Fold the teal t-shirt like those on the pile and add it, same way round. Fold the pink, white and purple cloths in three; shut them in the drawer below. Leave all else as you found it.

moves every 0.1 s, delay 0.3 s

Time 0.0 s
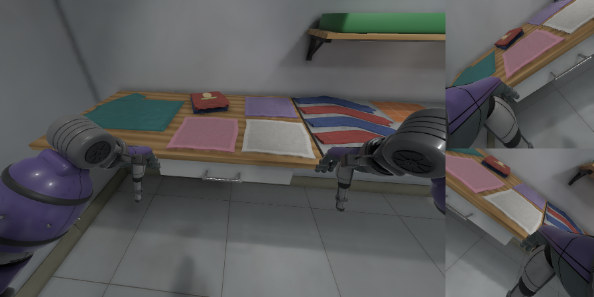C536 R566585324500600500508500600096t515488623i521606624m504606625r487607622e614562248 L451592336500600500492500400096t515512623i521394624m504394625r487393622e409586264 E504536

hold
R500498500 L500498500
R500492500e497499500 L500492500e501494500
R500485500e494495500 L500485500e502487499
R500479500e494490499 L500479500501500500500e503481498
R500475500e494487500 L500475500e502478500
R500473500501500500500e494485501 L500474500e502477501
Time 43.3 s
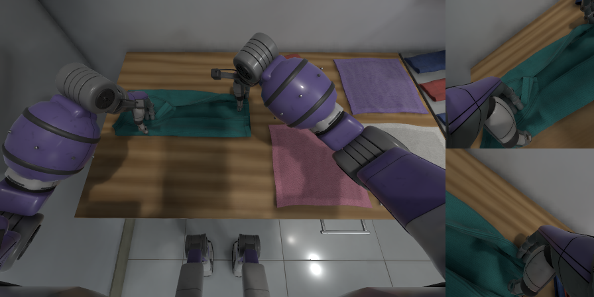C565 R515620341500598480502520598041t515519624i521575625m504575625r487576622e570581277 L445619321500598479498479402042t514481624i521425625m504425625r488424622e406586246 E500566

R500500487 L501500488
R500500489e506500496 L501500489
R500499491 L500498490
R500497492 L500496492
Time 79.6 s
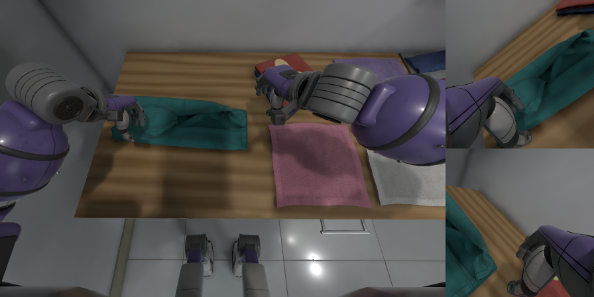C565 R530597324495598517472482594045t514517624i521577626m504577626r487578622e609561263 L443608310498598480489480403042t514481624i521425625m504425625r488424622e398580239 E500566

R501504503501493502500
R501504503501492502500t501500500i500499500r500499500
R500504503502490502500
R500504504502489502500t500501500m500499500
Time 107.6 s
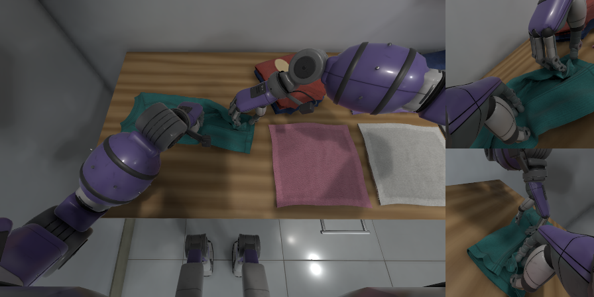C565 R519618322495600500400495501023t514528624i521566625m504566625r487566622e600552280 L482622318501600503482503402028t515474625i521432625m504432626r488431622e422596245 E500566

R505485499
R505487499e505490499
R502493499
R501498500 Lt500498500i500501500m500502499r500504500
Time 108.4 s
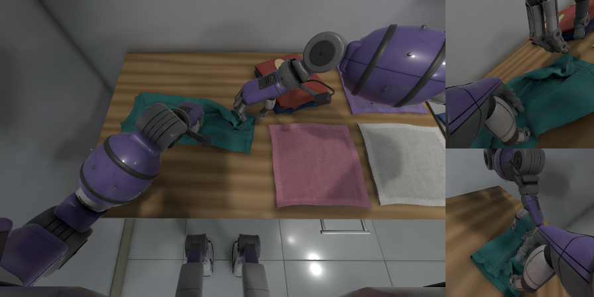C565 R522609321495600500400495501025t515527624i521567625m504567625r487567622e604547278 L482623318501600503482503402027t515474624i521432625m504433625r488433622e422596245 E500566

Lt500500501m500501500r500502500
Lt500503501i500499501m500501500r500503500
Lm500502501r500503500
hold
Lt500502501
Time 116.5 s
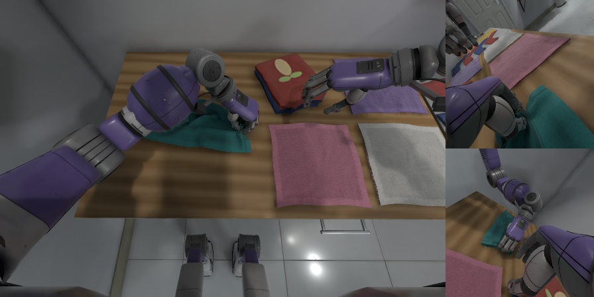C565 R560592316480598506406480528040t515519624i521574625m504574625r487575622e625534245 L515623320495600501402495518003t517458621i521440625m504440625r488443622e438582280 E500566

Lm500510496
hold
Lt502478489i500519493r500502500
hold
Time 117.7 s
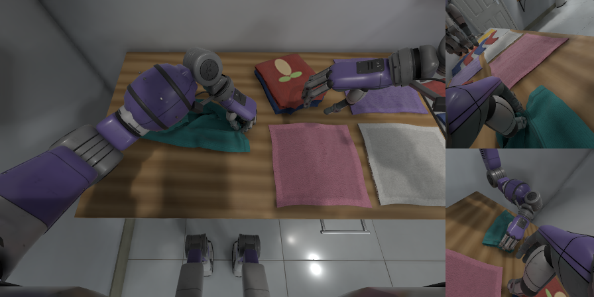C565 R560592316480598506406480528040t515519624i521574625m504574625r487575622e625534245 L513622320496600501402496518002t517457622i520440626m505441626r487446622e437582280 E500566

L495490501499500497500
L495490501500500497500
L496491501500500497500
L496491501499499498500
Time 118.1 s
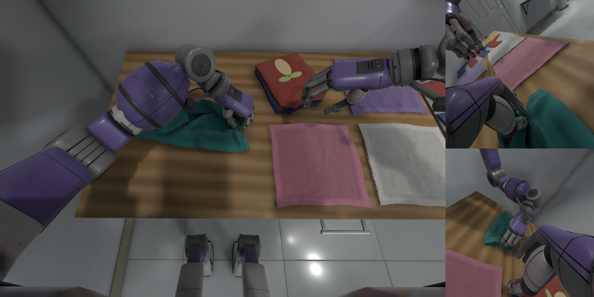C565 R560592316480598506406480528040t515519624i521574625m504574625r487575622e625534245 L512618320499600500401499517002t518458622i522440626m504442626r487448621e434581280 E500566

L496492501499499498500
L497494501
L499497500500500499500
hold
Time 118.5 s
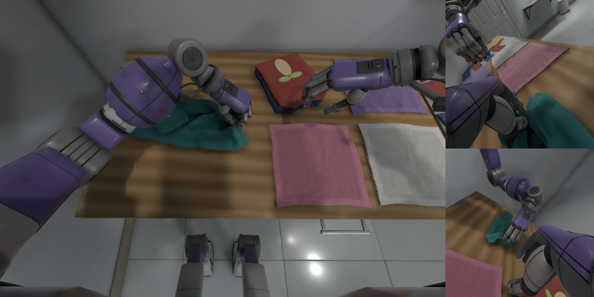C565 R560592316480598506406480528040t515519624i521574625m504574625r487575622e625534245 L510614321503600500401503517002t518457622i522440626m504442626r487448621e432581279 E500566

hold
L500500500
hold
L499499500
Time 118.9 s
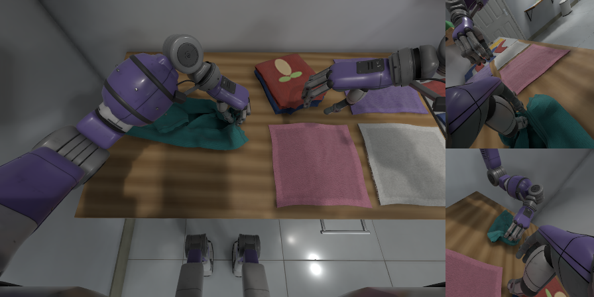C565 R560592316480598506406480528040t515519624i521574625m504574625r487575622e625534245 L509613321505600499401505516002t518457622i522440626m504442626r487448621e431580279 E500566

L497495500500500499500
L495491501500500498500
L493488502499500497500
L491487502499500497500
L490485502499500497500
L489485502500500497500
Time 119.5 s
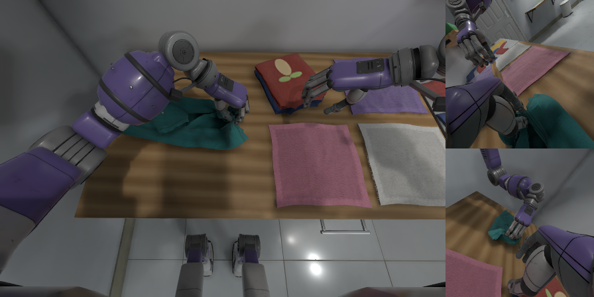C565 R560592316480598506406480528040t515519624i521574625m504574625r487575622e625534245 L508610321507600499402507516002t518457622i522440626m504442626r487448621e430580279 E500566

L487485503500500497500
L485484503499500497500
L484484503499500496500
L483485503499500496500
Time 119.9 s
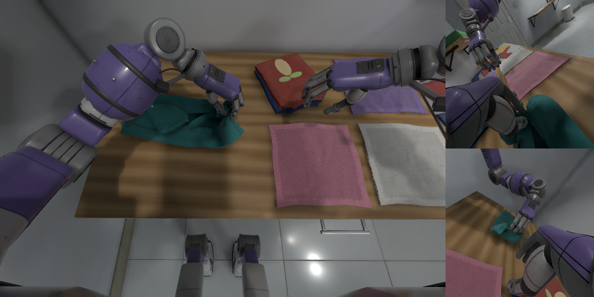C565 R560592316480598506406480528040t515519624i521574625m504574625r487575622e625534245 L504604322511599499402511516002t518457622i522440626m504442626r487448621e427579279 E500566

L482486503499500496500
L480486504499500496500
L478487505499500496500
L476487505499500495500
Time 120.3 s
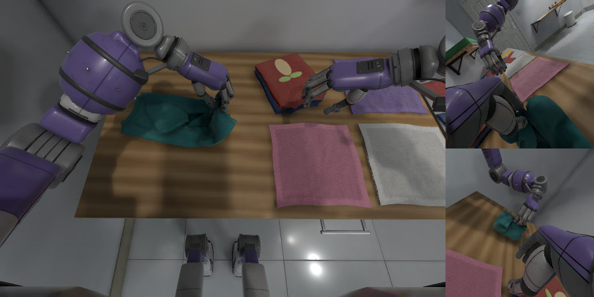C565 R560592316480598506406480528040t515519624i521574625m504574625r487575622e625534245 L497597323517599497403517516001t518457622i522440626m504442626r487448621e422577278 E500566

L474487505499500495500
L473488505499500495500
L472491505500500496500
L471494505500500496500
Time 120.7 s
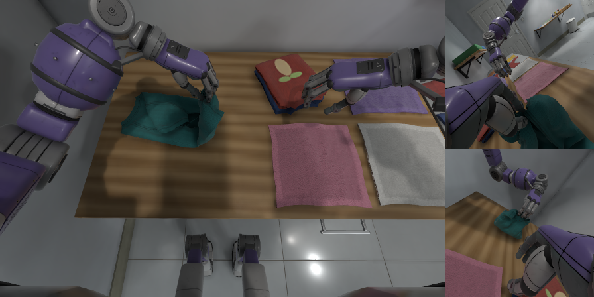C565 R560592316480598506406480528040t515519624i521574625m504574625r487575622e625534245 L488592325523597496404524515001t518457622i522440626m504442626r487448621e417575277 E500566

L471499505499500496500
L472503506499499495500
L472506505499499495500
L472510505499500496500
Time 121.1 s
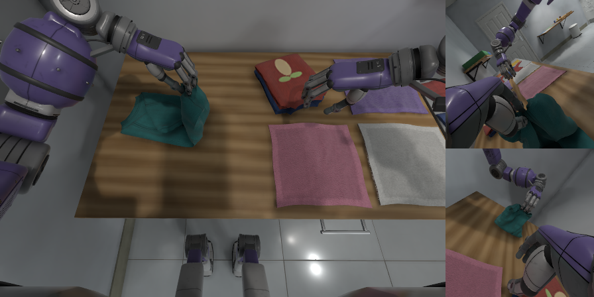C565 R560592316480598506406480528040t515519624i521574625m504574625r487575622e625534245 L476588327530595496406530515001t518457622i522440626m504442626r487448621e411573274 E500566

L472513505499500496500
L473514505499500496500
L474514504500500496500
L476514504500500497500
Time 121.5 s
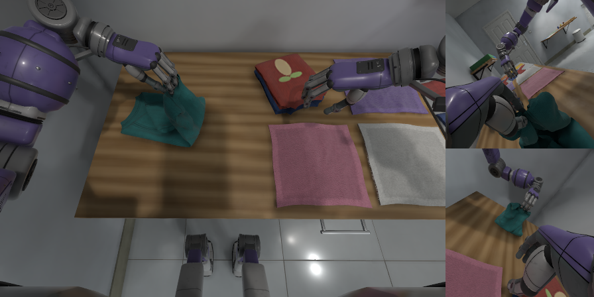C565 R560592316480598506406480528040t515519624i521574625m504574625r487575622e625534245 L465591330536593495408537514001t518457622i522440626m504442626r487448621e408572271 E500566

L479514503499500497500
L481514503499500497500
L482515503499500497500
L484514502500500497500
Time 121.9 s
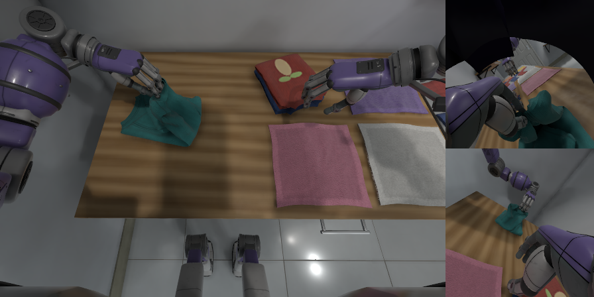C565 R560592316480598506406480528040t515519624i521574625m504574625r487575622e625534245 L454597331542591494410542514001t518457622i522440626m504442626r487448621e406572270 E500566

L486514502500500497500
L487513502500500498500
L489513502499500498500
L491511501499500498500
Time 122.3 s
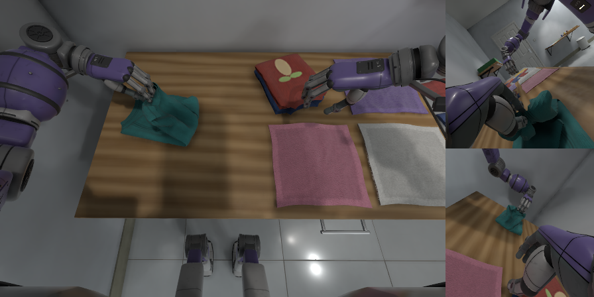C565 R560592316480598506406480528040t515519624i521574625m504574625r487575622e625534245 L447603332546588493413547513001t518457622i522440626m504442626r487448621e407572270 E500566

L495507501
hold
hold
hold
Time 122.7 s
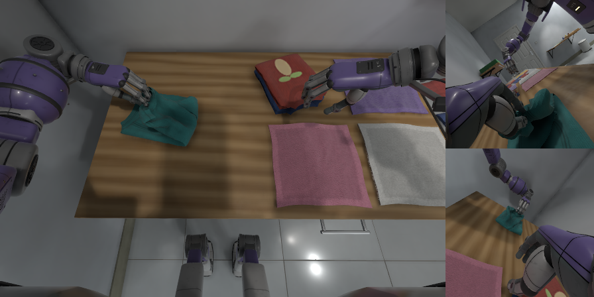C565 R560592316480598506406480528040t515519624i521574625m504574625r487575622e625534245 L443608333550587492414550512001t518457622i522440626m504442626r487448621e408572272 E500566

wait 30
L496501499
L492502499500500499500
L490504499
L490504498500500499500
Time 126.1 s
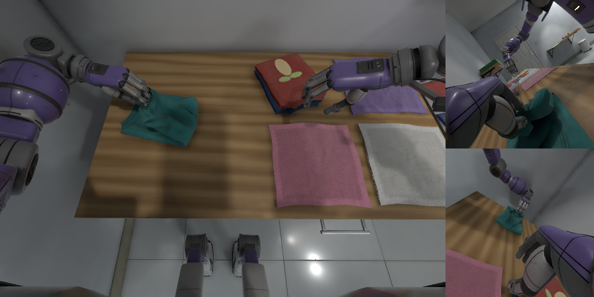C565 R560592316480598506406480528040t515519624i521574625m504574625r487575622e625534245 L443608333549587492414550513001t518457622i522440626m504442626r487448621e408572273 E500566

L490506497500500499500
L490506498500500499500
L492507498500500499500
L494508498500500499500
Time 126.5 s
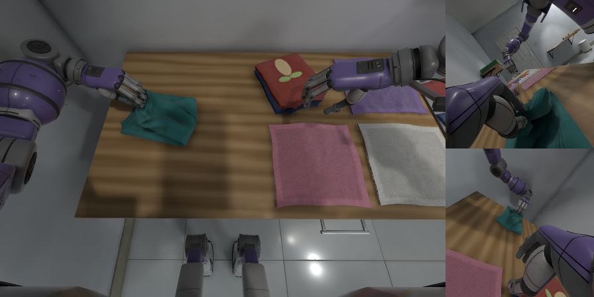C565 R560592316480598506406480528040t515519624i521574625m504574625r487575622e625534245 L439609333550586492415551513001t518457622i522440626m504442626r487448621e408571273 E500566

L495509498
L496508498500500499500
L497509498
L499509499500500499500
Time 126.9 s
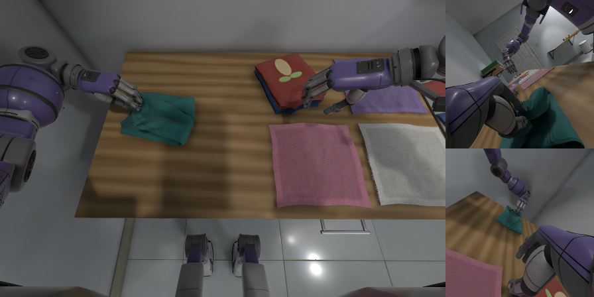C565 R560592316480598506406480528040t515519624i521574625m504574625r487575622e625534245 L436612332552585493416552512001t518457622i522440626m504442626r487448621e408570274 E500566

L499508499
L499506499t501477489
L500503499500500502500t500484493i498516494m500509496r500499500
L500500500500500505500t498498499i498508497m500503498r500495500
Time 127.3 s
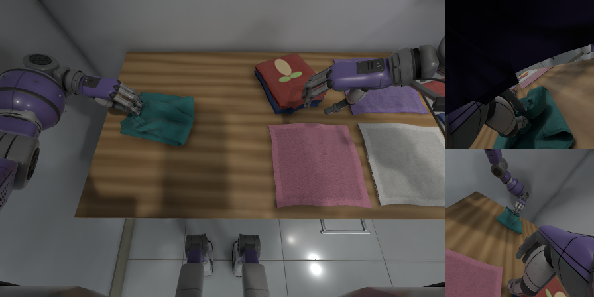C565 R560592316480598506406480528040t515519624i521574625m504574625r487575622e625534245 L435616331553584493416554512001t518456622i522440626m504442626r487448621e409570275 E500566

L500499500501500508500t497507502i499502499m500500499r500493500
L500499500501500510500t498510502i499500499m500498499r500493500
L500498500502500511500t498510502i500497500m500497500r500495500e488498489
L500498500502500511500r500497500
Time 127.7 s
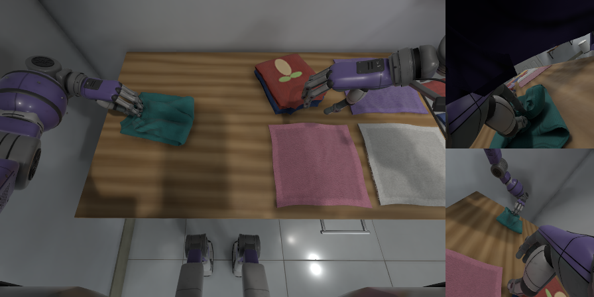C565 R560592316480598506406480528040t515519624i521574625m504574625r487575622e625534245 L434617331551586493415551512001t517457622i522440626m504442626r487447621e409571274 E500566

L500498500502500512500t500504500i500496500m500497500r500496500
L500499500502500513500i500498500
L500498500502500513500t500502499i500496500m500496500r500496500
L500498500502500513500t500502500i500498500
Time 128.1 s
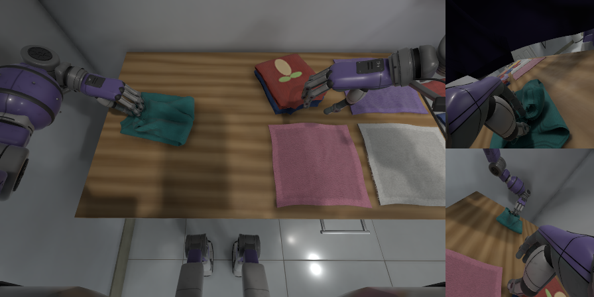C565 R560592316480598506406480528040t515519624i521574625m504574625r487575622e625534245 L434617331537593495408537514015t515469625i521439625m504439625r487439621e405571270 E500566

L500498500502500513500t500504500i500496500m500496500r500496500
L500499500501500513500
L500499500501500512500t500504500i500496500m500496500r500496500
L501499500502500511500
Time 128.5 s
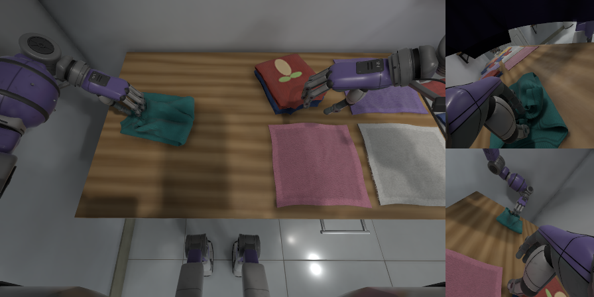C565 R560592316480598506406480528040t515519624i521574625m504574625r487575622e625534245 L433617331518598498403518514021t515471624i521435625m504435625r487435621e402570267 E500566

L501499500502500511500t500504500i500496500m500496500r500496500
L500499500501500510500
L500499501501500509500t500505500i500495500m500496500r500496500
L500499501501500507500i500497500
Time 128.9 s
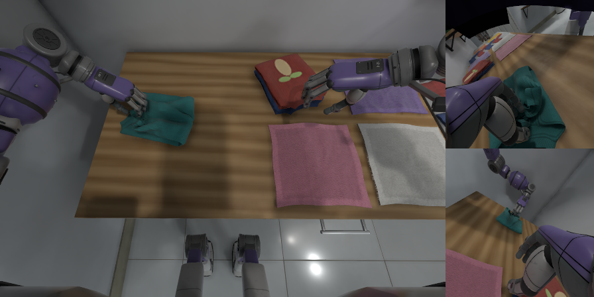C565 R560592316480598506406480528040t515519624i521574625m504574625r487575622e625534245 L433616331501600500401501515029t515475624i521431625m504431625r487430621e400568267 E500566

L500500500501500504500
Lr500499500
hold
hold
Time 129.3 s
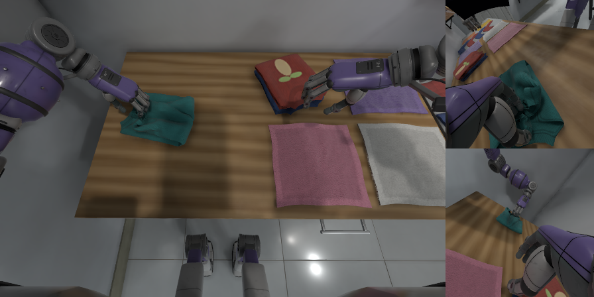C565 R560592316480598506406480528040t515519624i521574625m504574625r487575622e625534245 L432616331487599502402487515039t514480624i521426625m504427625r487426621e399567267 E500566

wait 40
L499496500500500499500
L498492500499500497500
L497489500499500496500
L497489500499500495500
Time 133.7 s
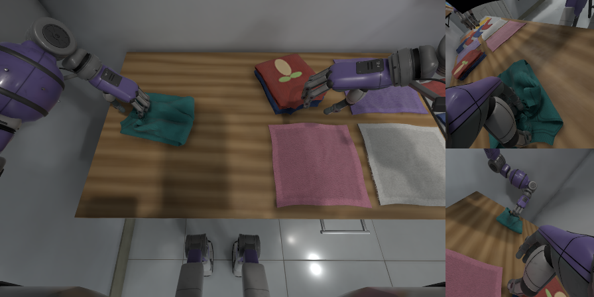C565 R560592316480598506406480528040t515519624i521574625m504574625r487575622e625534245 L432616331486599502402486514040t514481624i521426625m504426625r487425621e399567267 E500566

L497487500499500494500
L496486500499500494500
L496486500499500494500
L496485500499500494500
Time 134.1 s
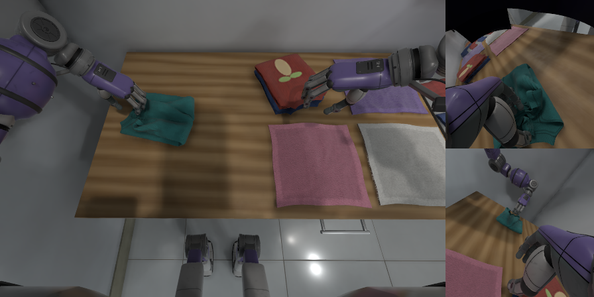C565 R560592316480598506406480528040t515519624i521574625m504574625r487575622e625534245 L431612331492600501401492515040t514481624i521426625m504426625r487425621e399566267 E500566

L496486500499500494500
L496488500500500494500
L497489500500500495500
L498492500499500496500
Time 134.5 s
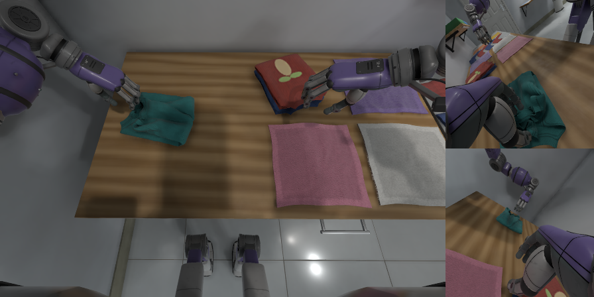C565 R560592316480598506406480528040t515519624i521574625m504574625r487575622e625534245 L430606331501600500401501515040t514481624i521426625m504426625r487425621e398565267 E500566

L499495501
hold
L500500500
hold
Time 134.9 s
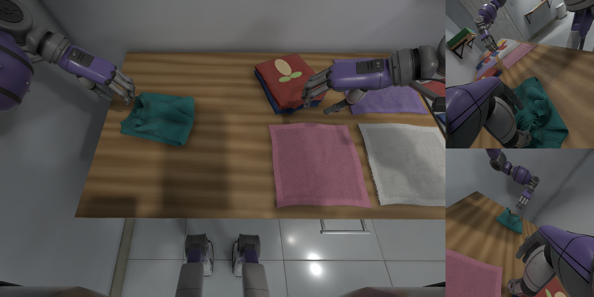C565 R560592316480598506406480528040t515519624i521574625m504574625r487575622e625534245 L429601331508600499401508515040t514481624i521426625m504426625r487425621e397564267 E500566

R498500500 Lt501498500i500501500m500501500r500501500
R489500504500499501500 L503500499t501495500i500502500
R478500508500498501500 L505500499500500499500t500498500i500501500m500502500r500502500
R470501511501497501500e492506523 L507500499500501498500t500496499i500502500r500502500
R467501511501497501500 L508500499t501489498i499506499m500504499r500503500
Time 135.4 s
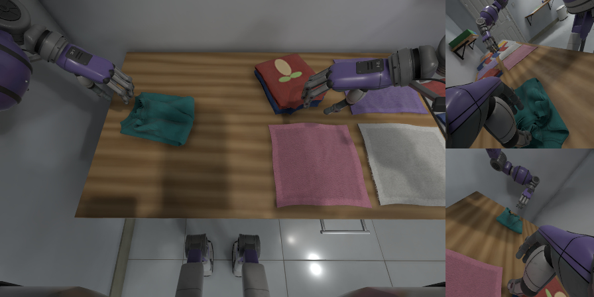C565 R560592316480598506406480528040t515519624i521574625m504574625r487575622e625534245 L429601331509600499401509515039t515481624i521426625m504426625r487425621e397564268 E500566

R464501512500497501500 L509500498499501498500t500501500i499500500m501500500
R463502512500496501500 L509501498499501498500t500495500i500503500m500502500r500503500
R460502514500496501500 L509501498500501498500t499503501i500500501r500501500
R459503514500496501500 L509501498500501498500t500498500i500501500m500501500r500503500
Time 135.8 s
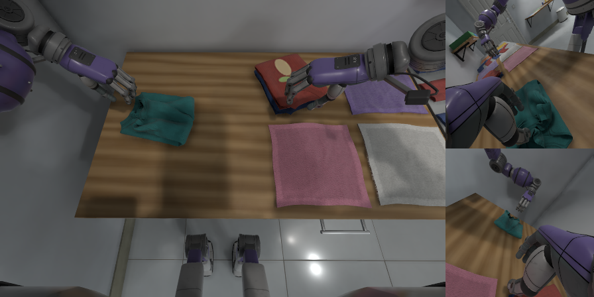C565 R548592320479598506405478524040t515519624i521574625m504574625r487575622e622537254 L432601331510599499402510516030t515474623i521430625m504429625r487428621e398564267 E500566

R458504514501496501500e477508533 L510500498500501498500t501488497i500507498m500504499
R459505514501495501500 L510501498499501498500t500499500i500503500m500504500r500503500
R459505514501495501500 L510501498499501497500t500497500i500503500m500501500
R460506513500495501500 L509501498499501497500t499505502i500498501m500500501
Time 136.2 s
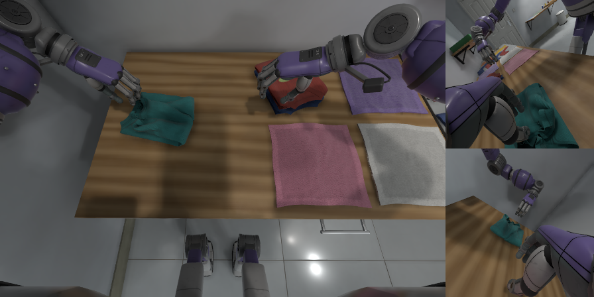C565 R532593325477597504405477519040t515519624i521574625m504574625r487575622e614542267 L436601330513599498402513517027t515473624i521431625m504430625r487431621e398566267 E500566

R461507513500495502500 L508501498500502497500t500501500i501500500r500502500
R463508512501495502500 L508501498500502497500t501492498i500505499m500503499r500503500
R464509511501495502500e470507521 L508502499t500500501i500503500m500504500
R467509511500495501500 L507502499499501498500t500496500i500502500m500502500r500503500
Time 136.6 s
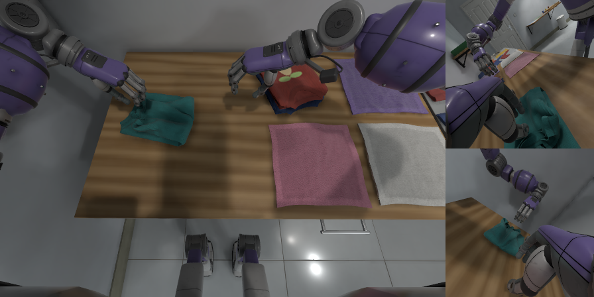C565 R515595331476597502404476512040t515519624i521574625m504574625r487575622e603546280 L440601329516599496403517518020t515469624i521435625m504433625r487434621e400567267 E500566

R469509510500495501500 L506502498499501497500t499503501i500499501r500501500
R470509509501495502500 L506502498500501497500i500501500m500501500r500503500
R474510508501495502500 L505502499500501497500t500494498i500503499m500502499
R477510506501495501500 L504502499500502497500t500499500i500501500m500502500r500501500
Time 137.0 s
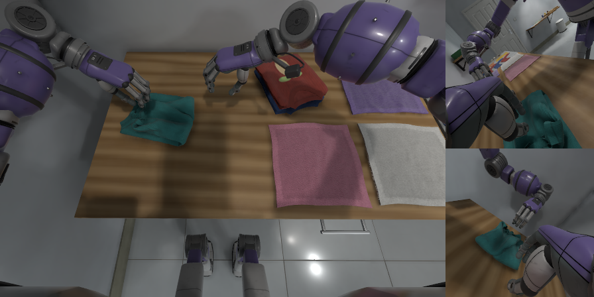C565 R500599336474596500404474504040t515519624i521574625m504574625r487575622e590550289 L443602328519598496404520520015t515467624i521438625m504436625r487437621e401568268 E500566

R479511506500496501500 L503503499t500499501i500503501m500504501r500502500
R482511505500497501500 L503503499499501499500i500502501
R484513504 L503505499499500499500t500498500i500501500m500501500
R486514503 L502506499t501488496i500506497m500504498e499500499
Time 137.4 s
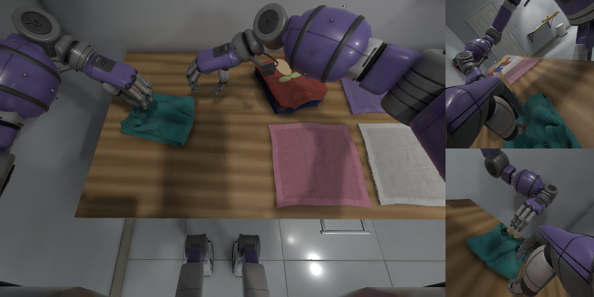C565 R489603340472596499404472497040t515519624i521574625m504574625r487575622e578554294 L445603327524597495406524522010t515464623i521439624m504438625r487439621e402570268 E500566

R487516503 L501508499t500499500i500501500m500501500
R488517503 L501508499t500503501
R490518503 L502510499
R492517502 L501510499
